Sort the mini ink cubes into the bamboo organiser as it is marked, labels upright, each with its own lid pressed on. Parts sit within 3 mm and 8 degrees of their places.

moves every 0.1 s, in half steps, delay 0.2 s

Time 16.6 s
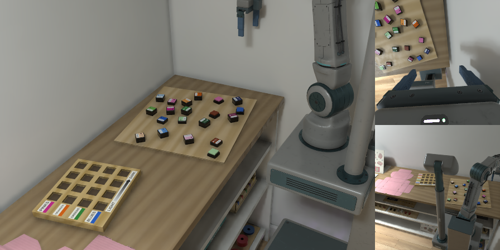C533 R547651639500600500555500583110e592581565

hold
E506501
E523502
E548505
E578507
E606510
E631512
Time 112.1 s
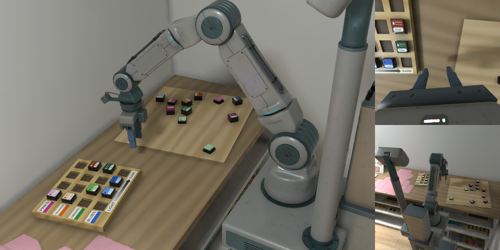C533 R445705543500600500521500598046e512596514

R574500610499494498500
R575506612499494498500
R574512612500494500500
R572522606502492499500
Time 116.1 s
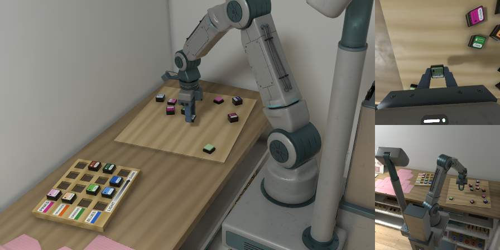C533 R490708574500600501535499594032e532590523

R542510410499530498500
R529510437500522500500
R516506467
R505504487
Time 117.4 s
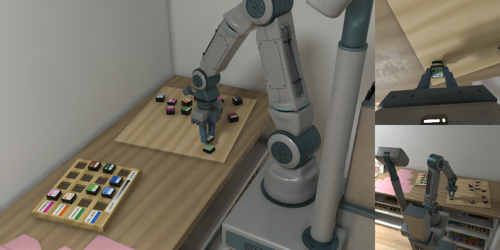C533 R503710547500600500563500577032e541583507

R505526496
R503526497
R502524499
R500520500
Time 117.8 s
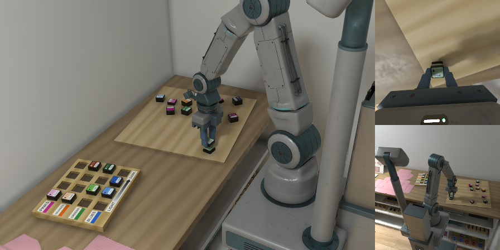C533 R504714547500600500563500577032e539584509

R500516500
R500510500
hold
R500502500
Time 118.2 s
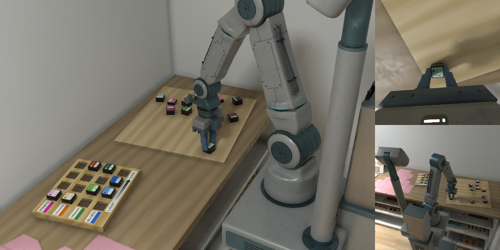C533 R504718547500600500563500577032e536585511

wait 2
R500508500
R500514500
R500518500
R500520500
R500520500
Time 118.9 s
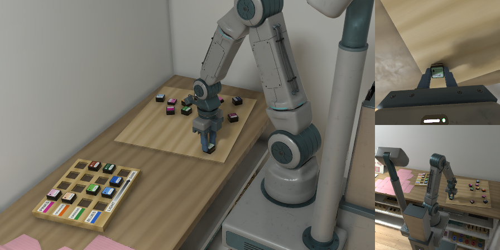C533 R504718547500600501563500577032e536585512

hold
R500512500
R500502500
R500490500
R500476500
R502466499
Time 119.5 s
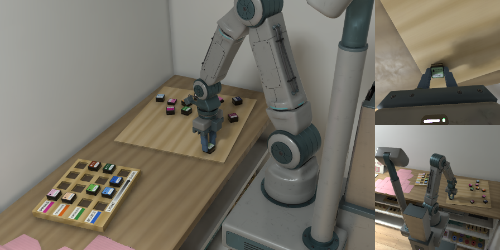C533 R504718547500600500563500577032e536585512

R500466500
R500474500
R500482500
R500490500
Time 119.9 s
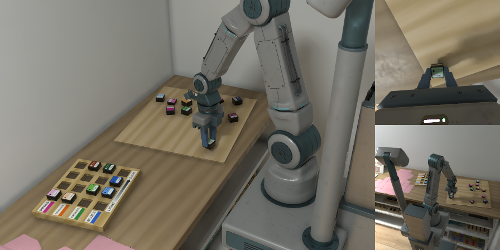C533 R504713547500600501563500577032e540583508

hold
hold
hold
R493496494
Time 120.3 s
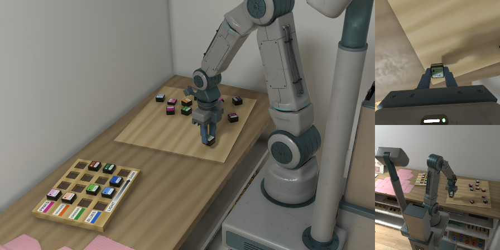C533 R504710547500600500563500577032e541583506

R484490487500498500500
R457484471500494500500
R433482455500492500500
R408484439500490500500
R395486430498488501500
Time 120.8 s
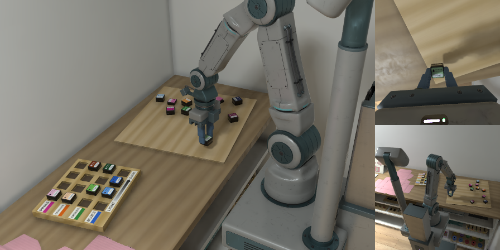C533 R502709545500600500563500578032e541582505

R389490426498488501500
R389496426498488501500
R389500426500488500500
R389500426500488500500
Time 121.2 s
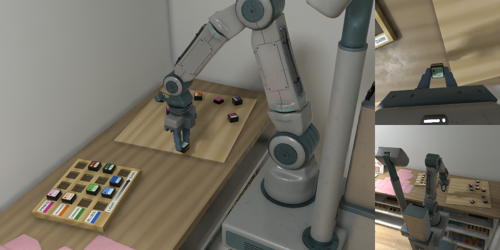C533 R482706532500600500556500583032e534584503

R389500424499488503500
R391500425499488503500
R391500425501486502500
R390502428500488500500
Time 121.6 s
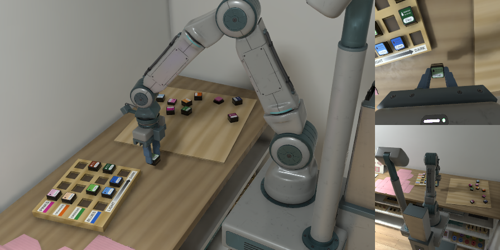C533 R457705515501600500548500587032e521588502

R389504426498488501500
R390508428498488501500
R393512429501488502500
R399516433501488502500
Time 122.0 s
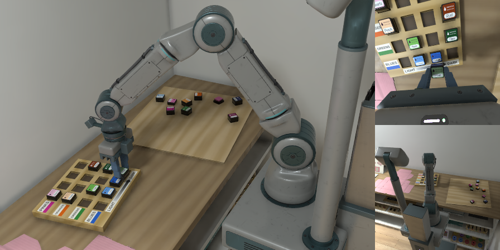C533 R434706499501600500540500591032e506597498

R420516445501490502500
R445514463
R472508481499498503500
R489504494
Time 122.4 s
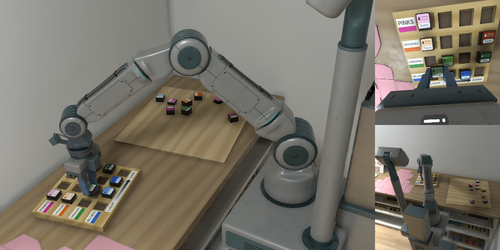C533 R414709486501600500533499595032e491609493

hold
hold
hold
hold
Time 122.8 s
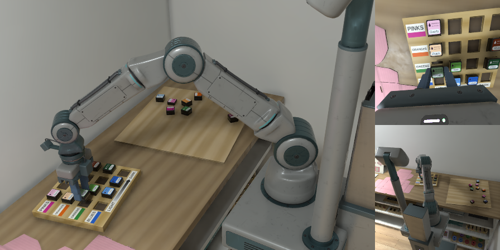C533 R410710483500600500532500595032e488612492

hold
R503508501
R504516500
R504522500500498500500
R502520499
R500518500
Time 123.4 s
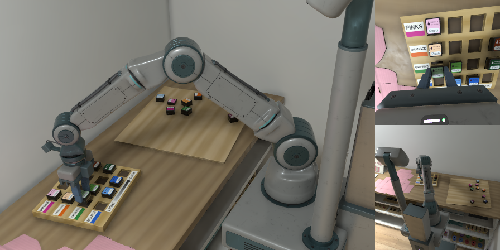C533 R410712483500600500532500595032e488612492

R500514500
R500512500
R500508500
R500504500
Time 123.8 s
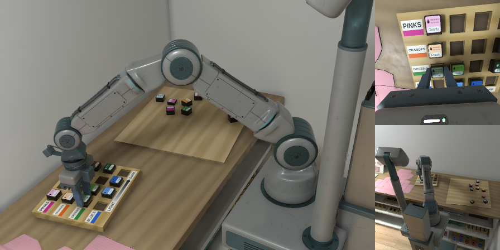C533 R410716483500600500531500595032e487613492

hold
hold
R500502500500500500510
R500502500500500500509
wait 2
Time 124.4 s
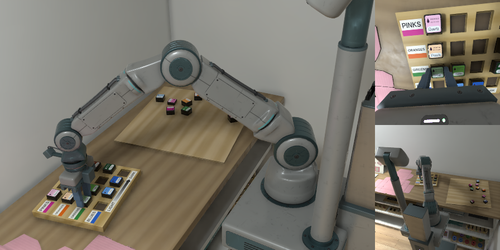C533 R410716483500600500531500595042e486614492

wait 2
R501488502
R501474502
R501462502
R503460503
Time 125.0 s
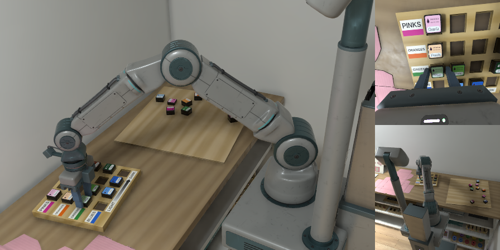C533 R410715483500600500531500595041e486614492

R511462519
R518466542500498500500
R533478575499494498500
R544490596499492498505
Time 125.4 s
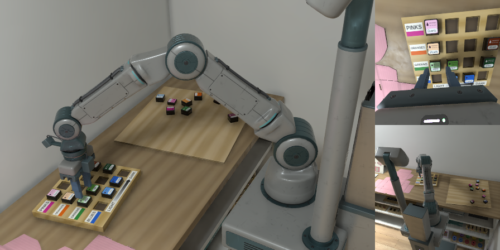C533 R412707486500600500531500595041e490610493

R550498611500492500500
R552498615500492500500
R553498617502492499500
R553500617502492499500
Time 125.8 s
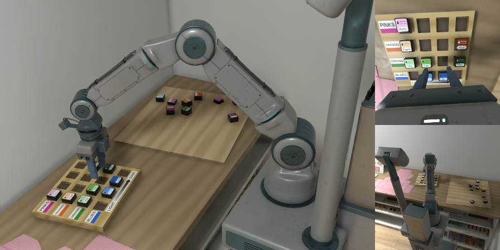C533 R420705506500600500526500597046e496604502

R555500616500492500500
R555500616500492500500
R553500617500492500500
R553500617502492499500
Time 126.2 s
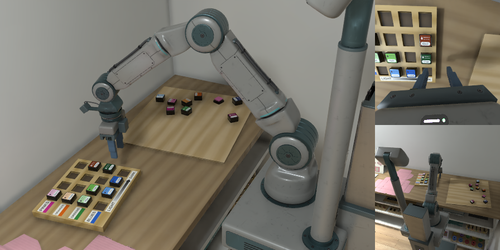C533 R430705527500600500521500598046e504601512

R553500617502492499500
R553500617500492500500
R553500617500494500500
R553500617500494500500
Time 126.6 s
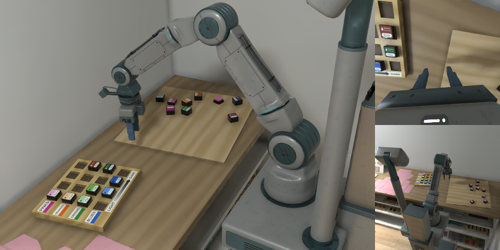C533 R442705554500600500514500599046e510600522

R552500615502492499500
R555502616502492499500
R555506616500492500500
R553512617500492500500
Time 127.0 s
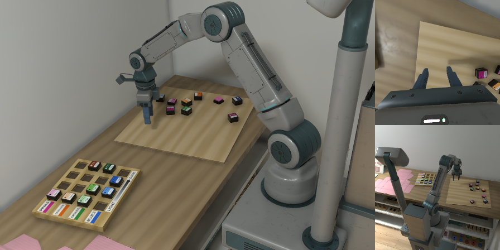C533 R453705578500600500508500600046e515603532

R551522613500492500500
R548528606502492499500
R541528585
R528526560500496500500
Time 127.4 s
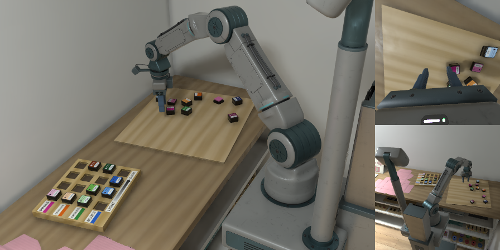C533 R464708602500600500503500600046e519609544

R513518529500498500500
R505510511
hold
hold
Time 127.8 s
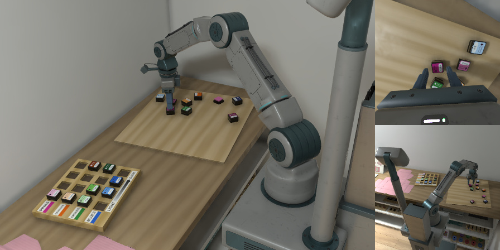C533 R469713613500600499500501600046e521616552

hold
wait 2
R498508501
R498518501
R498524501
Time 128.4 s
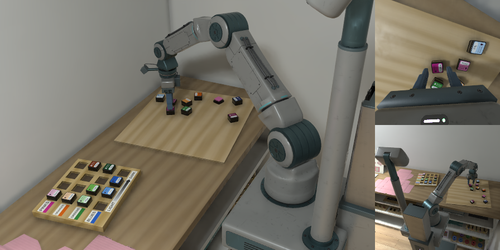C533 R469713613500600500500500600046e521616552

R498522501
R500516500
R500510500
R500506500
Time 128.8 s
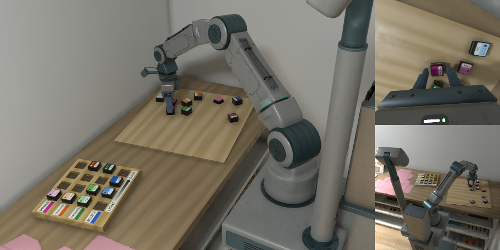C533 R468717613500600500500500600046e520618554

hold
hold
R500498500500500500474
hold
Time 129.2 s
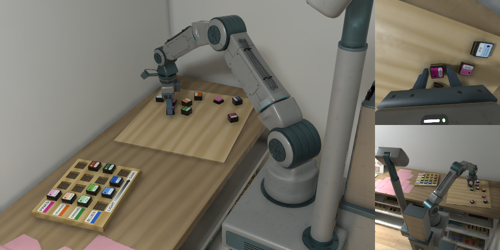C533 R468719613500600500500500600046e519619554

R500500500
hold
hold
hold
R500486500
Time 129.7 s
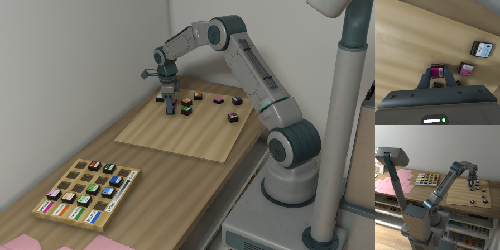C533 R468719613500600500500500600032e519619554

R500470500
R499456498
R498452494500502500500
R485454480500510500500
R470458461500522500500
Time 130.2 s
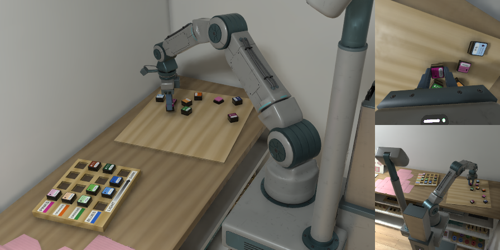C533 R468715613500600500500500600032e520617553

R449474433500536500500
R431488412500548500500
R421498399500556500500
R418498396500560500500
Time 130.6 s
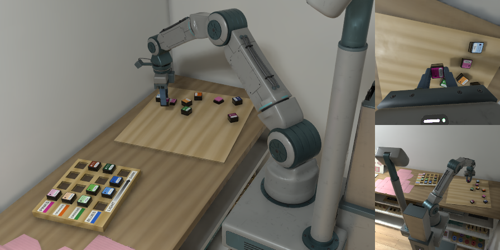C533 R464706607500600500511500599032e518612546

R417500394498560501500
R417500394498560501500
R417500394500560500500
R416498392500560500500
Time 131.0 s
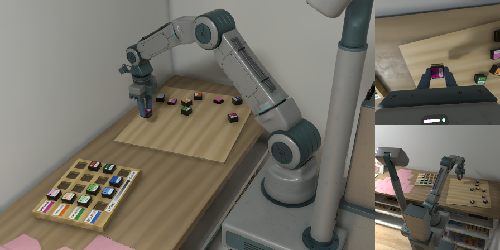C533 R448705587500600500549500587032e508609534

R419500393500560500500
R419500393498560501500e457514447
R417500394501560502500e457520447
R417502394501560502500e453526442
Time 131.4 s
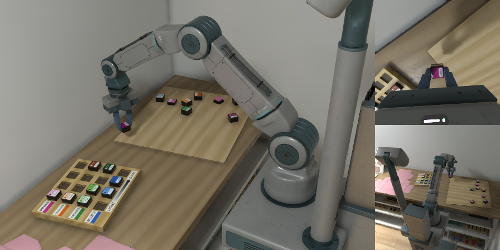C533 R431705564500600500581500558032e498610521

R419504393500560500500
R420508395498560501500
R421514397499558503500
R425516402501554502500
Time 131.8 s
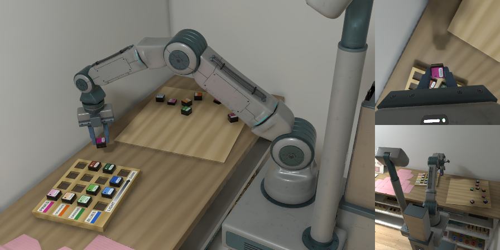C533 R412705540500600500599500514032e488615509

R440516421500544500500
R457516447498532501500
R478510475
R492504491501506502500
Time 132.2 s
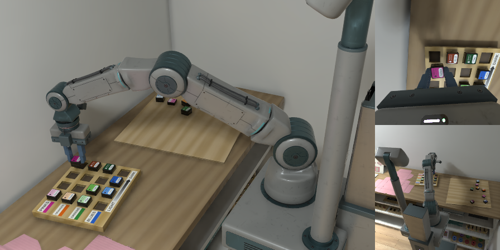C533 R397709520500600500597500476032e479626498

hold
hold
hold
hold
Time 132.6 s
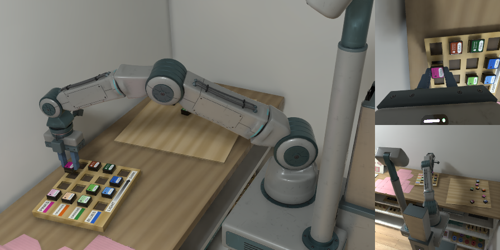C533 R394710516500600500595500469032e477628497

hold
R500508500
R502518499499502498500
R502524499
R500520500
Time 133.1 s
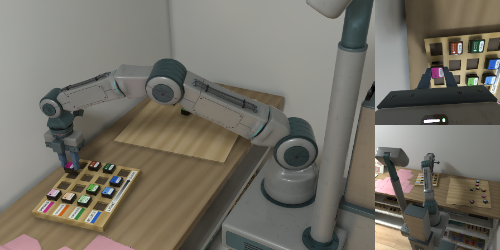C533 R394711516500600500595500469032e477628497

R500516500
R500514500
R500512500
R500510500
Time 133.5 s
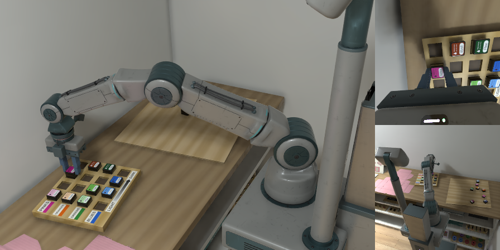C533 R394715516501600500595499468032e476630497

hold
hold
R501502502500500500510
R501502502500500500509
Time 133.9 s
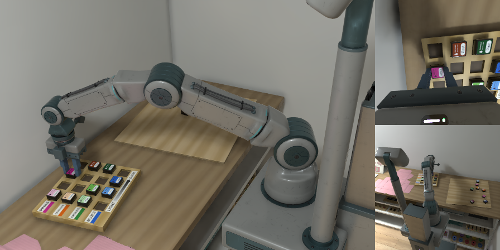C533 R394717516500600500595500468032e475631497

hold
hold
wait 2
R500486500
R500474500
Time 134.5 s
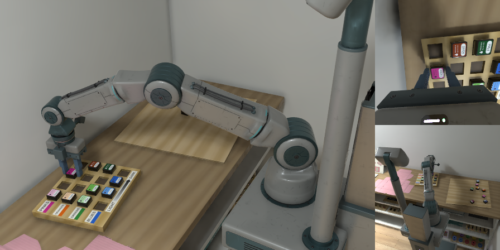C533 R394717516500600500595500468041e475631497

R500462500
R503460503500498500500
R518460516500494500500
R535464535500488500500
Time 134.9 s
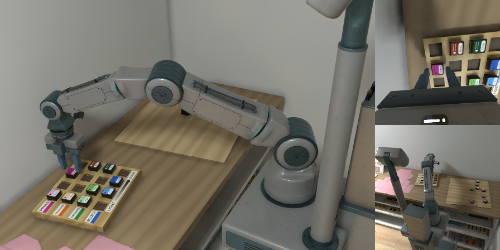C533 R394711516500600500595500468041e476630497

R557476560500478500500
R573488577500470500505
R586496589500466500500
R590498592500464500500
